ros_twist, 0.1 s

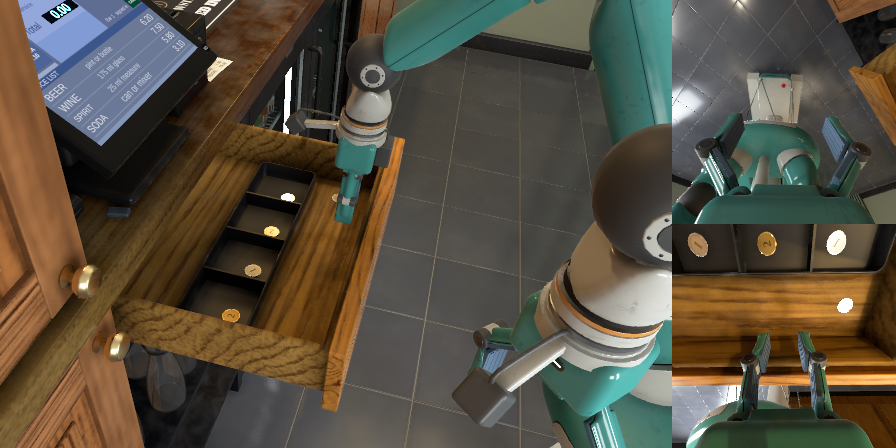R 295 -526 78, 3 -3 -100, -68 -73 0, 37. L 433 -73 244, 0 0 -100, 0 -100 0, 96. Camera 715 33 650, -44 -61 -66, -85 52 9

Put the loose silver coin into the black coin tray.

right_twist: {linear: {x: 0.003, y: -0.001, z: 0.000}, angular: {x: -0.02, y: -0.02, z: -0.04}}
right_gripper: {position: 0.037}
left_twist: {linear: {x: 0.000, y: 0.000, z: 0.000}, angular: {x: 0.00, y: 0.00, z: 0.00}}
left_gripper: {position: 0.096}
